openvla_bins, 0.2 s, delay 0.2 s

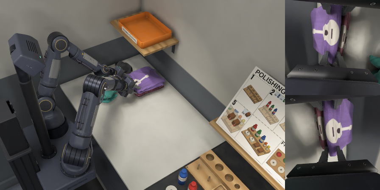R -34 -32 1900, 62 15 77, 55 -78 -29, 26. L -101 -106 1971, 62 16 77, -56 78 29, 26. Base. Camera 1404, 3 -70 -72

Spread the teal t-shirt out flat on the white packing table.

124 128 124 127 127 129 66 124 128 124 128 128 128 66 128 128 128
